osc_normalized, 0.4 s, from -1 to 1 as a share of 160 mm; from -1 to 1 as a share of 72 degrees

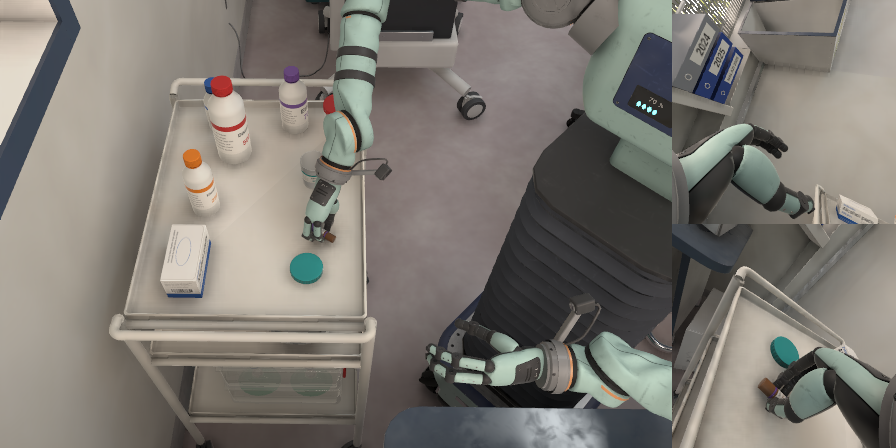R 410 -374 812, 0 0 -100, 98 17 0, 11, tips 13 26 105, 18 49 105, 4 50 105. L 497 -41 1011, 17 -96 -24, -93 -7 -37, 61, tips 13 -2 105, 18 -76 106, 4 -76 105. Camera 820 82 1711, -40 -41 -82, -72 70 0

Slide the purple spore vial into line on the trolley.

[0.003, -0.045, 0.069, 0.000, 0.000, 0.000, 1.00, 0.000, 0.009, -0.005, -0.003, -0.007, -0.002, 0.000, -0.006, -0.003, 0.000, 0.000, 0.000, 0.000, 0.000, 0.000, -0.51, 0.000, 0.000, 0.000, 0.000, 0.000, 0.000, 0.000, 0.000, 0.000]
